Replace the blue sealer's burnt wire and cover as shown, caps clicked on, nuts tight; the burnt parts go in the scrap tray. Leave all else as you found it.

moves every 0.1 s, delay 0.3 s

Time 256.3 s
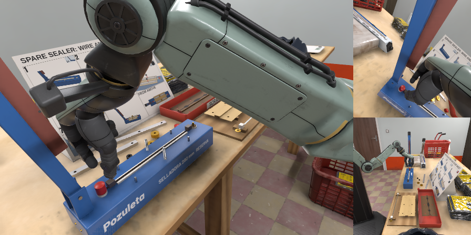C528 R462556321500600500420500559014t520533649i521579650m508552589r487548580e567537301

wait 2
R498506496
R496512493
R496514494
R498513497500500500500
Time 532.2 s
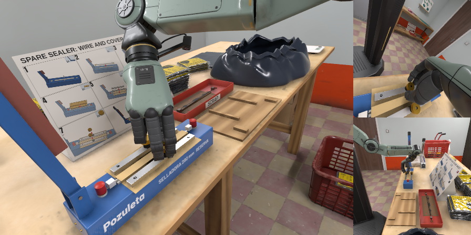C528 R488561339498600500518500402028t519533649i530580650m508580650r487548580e553488331

R501500500
hold
hold
R499500500500501500500t500504500i500497500m500497500
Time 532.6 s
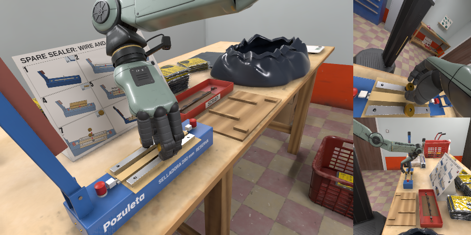C528 R488561339499600499545500410028t519533649i530580650m508580650r487548580e545480331

R499500500501502500500t500506500i500494500m500495500
R500500500501503500500t500506500m500495500
R501500500500503500500t500501500i500494500m500495500
Rt500500499i500499500m500495500
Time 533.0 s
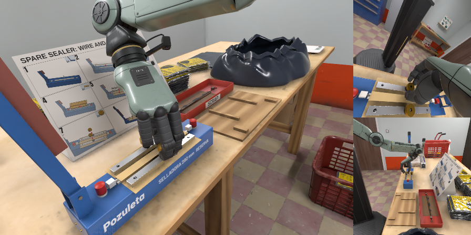C528 R488561339500600499544500410027t519534649i530579650m508579650r487548580e545479331

R500500500500504500500t501507498i500498499m500498499
R500500500500515500500t501514497i499496498m499497498r500501497
R500500501500527500500t502515496i499495498m499496497r500500496
R501500500500534500500i499494498
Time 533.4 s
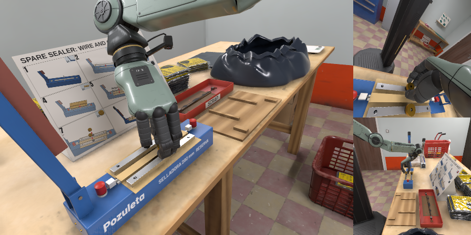C528 R488561339500600500541500409020t519535649i531574651m508574650r487548580e546481331

R501500499500537500500t503514496i499492498m500495498r500500497
R501500499500539501500t503515496m500494498r500500497
R501500499500541501500i498492498r500500497
R501500499499542501500r500501497
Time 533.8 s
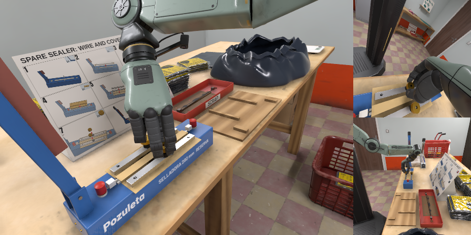C528 R488561340500600501506501400016t518539649i531574650m508574649r487548576e556491331

R500500499500542501500r500501497
R500500499500541501500
R500500499500540501500t504516495i499492497r500501497
R500500499500538501500
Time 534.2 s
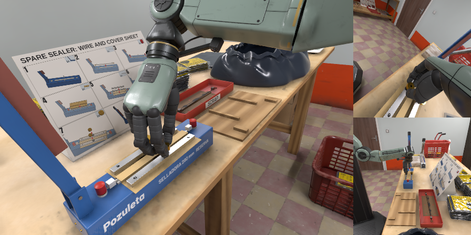C528 R488561339501600500447500415016t518539649i531573650m508573649r487549572e574505325

R500500499501536500500
R500500499501534500500r500502499
R499500499501532501500
R499500499501531501500
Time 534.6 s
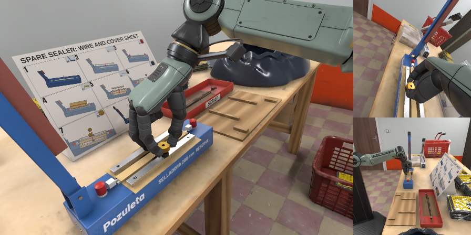C528 R488561339500600499408500461015t518539649i531573650m508573649r487550569e589514315

R499500500501530500500
R499500500501529500500
R499500500501529500500
R499500500501529500500
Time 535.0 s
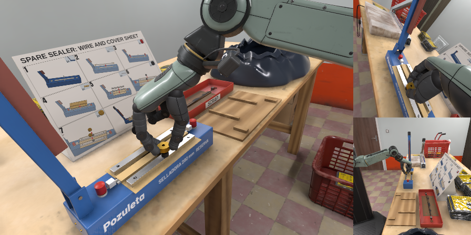C528 R488561339500600499401500510015t518539648i531573650m508573649r486552568e597517308

R499500500501529500500
R499500500501530499500
R499500500501531499500t505516496
R499500500501533499500
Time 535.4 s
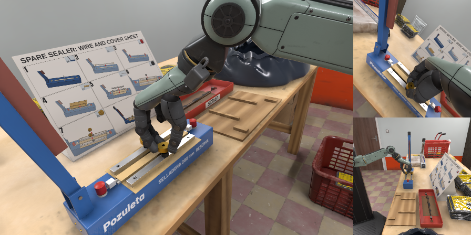C528 R488561339500600499415500552015t518539648i531573650m508573649r487552568e598517304

R499500500501535499500
R499500500500536499500
R499500501500536499500
R499500501501535499500
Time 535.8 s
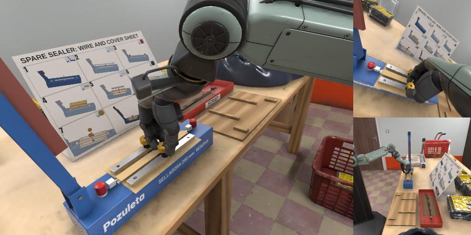C528 R488561339499600499449500586015t519539649i531573650m508573649r486552568e592516302

R499500501501526499500
hold
R500499501500502499500
hold
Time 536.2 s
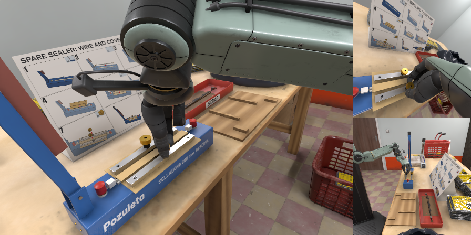C528 R488561339499600500501500600015t519539649i531573650m508573649r487552568e579511301

R500500501500500499500t504515495m500496498
Rt502507498i499496499m500498499
R499500501500498499500t499500500i500501500m500500501
R500500501500489499500t500499500m500501500
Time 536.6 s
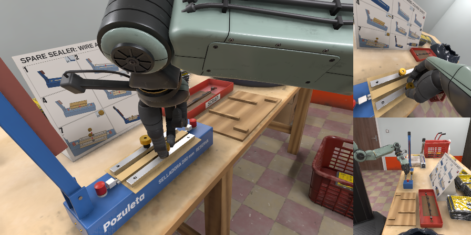C528 R488561339499600500511500599015t519539649i531573650m508573649r487552568e575510301

R500500501500476500500i500501500
R500500501500467500500t501500500i500501500m500502500
R500500500500464500500t500499500i500502500m500502500
R501501500501464500500t499496500i500505500m500506500r500499501
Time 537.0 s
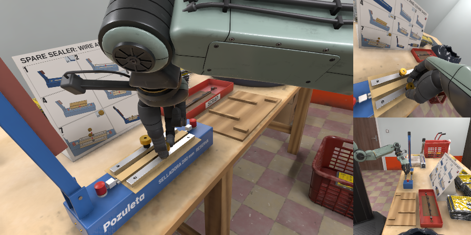C528 R488561339500600500504500600018t518537649i531574650m508573650r487552568e577510301

R501501501500465501500t499496499i500504500m500505500r500498505
R500500500500467501500t500497499m500503500r500499506
R500500500500468501500t500500499r500499506
R500500500500469501500i499500500r500499506
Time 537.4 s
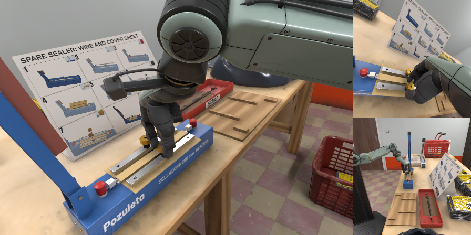C528 R488561339501600500454500589023t519534649i531577650m508576649r487552568e590515302

R500500500499470500500t500501500r500498505
R501501500499471500500r500499504
R500501500500471500500m501500500
R500501500500470500500r500500501
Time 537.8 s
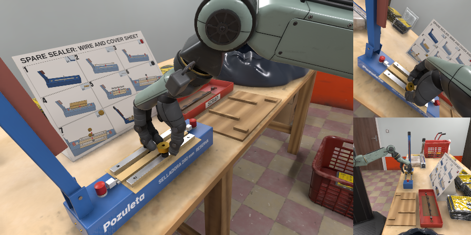C528 R488561339500600501417500556028t519532648i531579650m508580649r487550576e598517304

R500500500499470500500
R500499501499470500500
R500500501499468500500
R500500500499467500500
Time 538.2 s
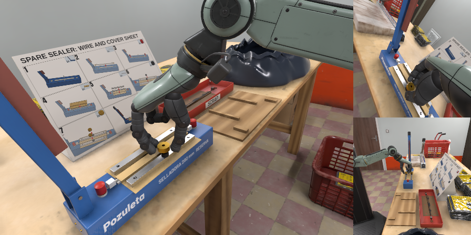C528 R488561339500600501401500514028t519533648i530579650m508580649r487549579e597517307

R500500500499465500500
R500500500499462499500
R500500500500460499500
R499500500500459499500
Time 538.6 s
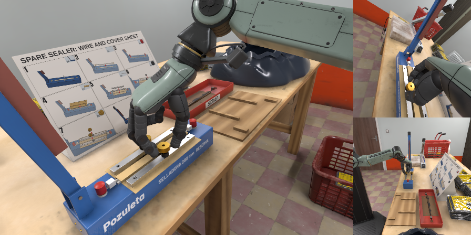C528 R488561339499600501406500466028t519533648i530579650m509580649r487549580e590514313

R500500500499459499500
R500499500499458498500
R500499500500459498500
R500498499500461499500
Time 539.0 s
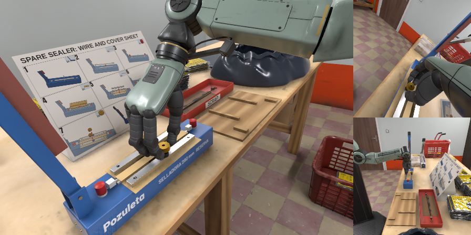C528 R488562339499600501441500419028t519533648i530579650m509580649r487549580e576507323

R500498499500463499500
R500499499500466499500
R500499499500468499500
R501498500501478499500
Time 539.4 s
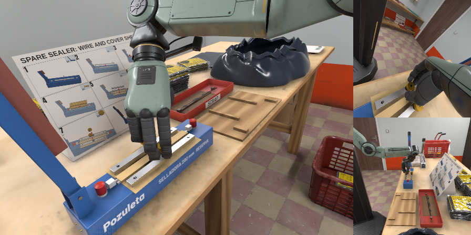C528 R488562339499600500499500400028t519533648i530579650m509580649r487549580e559493330

R501498499501491499500
hold
R500499500
hold
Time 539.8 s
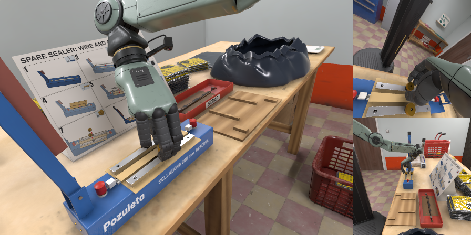C528 R488561339499600500543500410028t519533648i530579650m509580649r487549580e545480331

hold
R500500500500501500500t500503500i500496500m500496500
R500500501500502500500t500504500
R501500501500502500500i500496500m500496500
